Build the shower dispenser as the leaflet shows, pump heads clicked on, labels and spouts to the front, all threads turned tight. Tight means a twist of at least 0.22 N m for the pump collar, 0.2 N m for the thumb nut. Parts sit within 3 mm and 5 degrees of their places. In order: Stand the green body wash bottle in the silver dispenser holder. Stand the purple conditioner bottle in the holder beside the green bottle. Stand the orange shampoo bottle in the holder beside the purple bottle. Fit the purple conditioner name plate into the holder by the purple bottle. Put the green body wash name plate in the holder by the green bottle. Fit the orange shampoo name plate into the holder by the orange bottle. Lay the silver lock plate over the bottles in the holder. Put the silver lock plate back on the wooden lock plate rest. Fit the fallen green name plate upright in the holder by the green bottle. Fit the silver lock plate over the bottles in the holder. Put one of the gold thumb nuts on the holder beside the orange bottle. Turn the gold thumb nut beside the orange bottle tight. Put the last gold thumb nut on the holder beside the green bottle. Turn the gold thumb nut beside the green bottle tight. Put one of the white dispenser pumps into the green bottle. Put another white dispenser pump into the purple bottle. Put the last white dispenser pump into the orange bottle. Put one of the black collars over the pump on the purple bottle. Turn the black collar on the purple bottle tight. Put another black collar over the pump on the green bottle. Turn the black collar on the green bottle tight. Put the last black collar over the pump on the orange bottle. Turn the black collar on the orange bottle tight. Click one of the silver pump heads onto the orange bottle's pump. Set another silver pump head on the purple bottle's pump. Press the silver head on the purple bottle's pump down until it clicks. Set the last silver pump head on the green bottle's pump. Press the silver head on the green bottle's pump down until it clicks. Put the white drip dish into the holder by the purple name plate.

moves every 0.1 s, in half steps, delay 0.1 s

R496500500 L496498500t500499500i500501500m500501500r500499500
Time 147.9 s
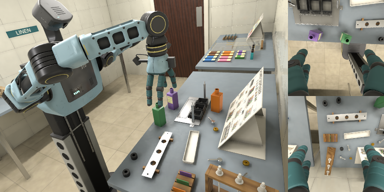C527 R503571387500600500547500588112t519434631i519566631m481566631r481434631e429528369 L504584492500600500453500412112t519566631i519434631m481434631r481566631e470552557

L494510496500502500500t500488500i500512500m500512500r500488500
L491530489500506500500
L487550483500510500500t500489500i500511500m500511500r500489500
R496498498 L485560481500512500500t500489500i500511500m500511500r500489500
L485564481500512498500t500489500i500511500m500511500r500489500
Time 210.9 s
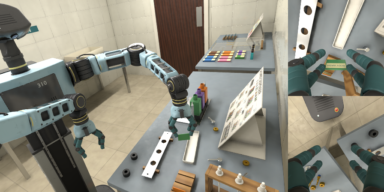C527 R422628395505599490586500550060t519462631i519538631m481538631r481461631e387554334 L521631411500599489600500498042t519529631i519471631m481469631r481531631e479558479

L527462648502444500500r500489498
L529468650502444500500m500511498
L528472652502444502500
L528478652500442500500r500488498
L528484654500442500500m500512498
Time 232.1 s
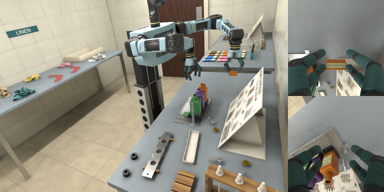C527 R563628541505599490588500548060t519462631i519538631m481538631r481461631e528554481 L627624534494599491585500447042t519529631i519471631m481470631r481530631e624557614

R449472383504540502500 L444474490500600500500r500475493
R442468368506546502500 L439472488500612500500
R439466364506548502500 L437474490500616500500
R439464362506550502500 L434476492500618500500m500525493r500475492e502490468
R439464362506550502500 L434476492500618500500e501484460
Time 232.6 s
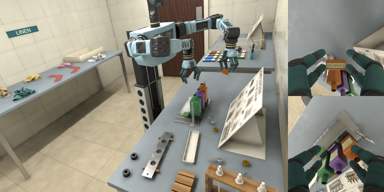C527 R553622517502600494598499522060t519462631i519538631m481538631r481461631e509550464 L617620532490599497530500405042t519529631i519471631m481470631r481530631e624556611

R439466362506550502500 L434476492500618500500r500474492
R439466360504550500500 L435478490500618500500
R439466360504550500500 L435478490500618500500
R439466362504550500500 L436480492500618500500m500526492
R446468378504544500500e384502503 L436484492500618500500
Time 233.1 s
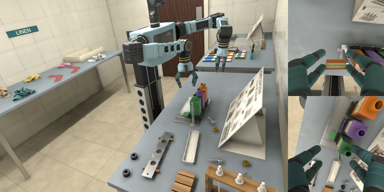C527 R541615489501600498599499487060t519462631i519538631m481538631r481461631e478549453 L604615530491599505450500414042t519529631i519471631m481470631r481530631e625554603

R454474399504536500500e411498508 L436486494500618500500
R470482434502524500500e445502507 L436486492500618500500r500473492
Re478500505 L436488494502618500500
L436490494502618500500
L436492494500618500500m500527492
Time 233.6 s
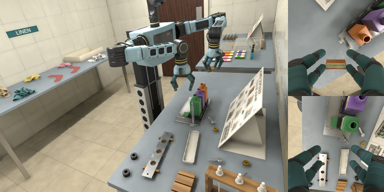C527 R535611473501600501595500468060t519462631i519538631m481538631r481461631e460550454 L591612528498599510402500479042t519529631i519471631m481470631r481530631e624552594

L436494494500618502500r500473491
L434498494500618502500e485494451
L434502494500618500500
L436506494500618500500r500472491
L436510494500618500500m500528492
